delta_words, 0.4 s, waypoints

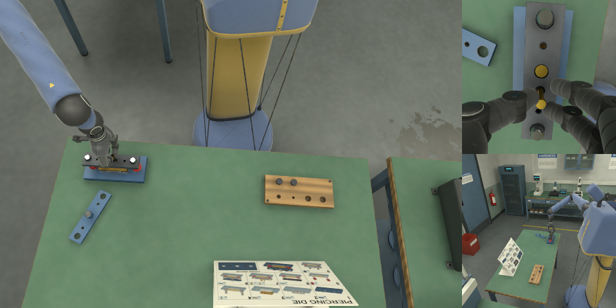R -364 1175 496, -3 100 2, 4 -2 100, 8, tips 0 -11 175, 15 23 178, -15 16 176. Base. Camera 1323, 7 91 40, 100 -7 0

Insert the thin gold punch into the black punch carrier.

R down 24 tipright 1 close 8t500504498i500501500m500494498 B500500500
